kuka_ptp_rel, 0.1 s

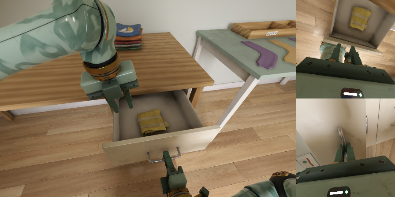R joints 43 36 -99 126 -21 -118 44, 418 -113 663, 98 1 -22, -22 0 -98, 10. L joints 114 20 -75 107 135 -119 -45, 494 16 894, 6 -13 -99, 10 -98 14, 30. Torso joints 125. Base. Head -10 45. Camera 254 -14 1155, 70 -12 -71, -17 -99 0

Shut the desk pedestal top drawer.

R: PTP_REL {A1 1.28, A2 -0.04, A3 0.32, A4 -0.48, A5 1.03, A6 0.81, A7 -0.09}
R: GRIP(0.2)
L: PTP_REL {A1 0.70, A2 2.15, A3 -0.12, A4 2.08, A5 1.11, A6 -0.02, A7 0.78}
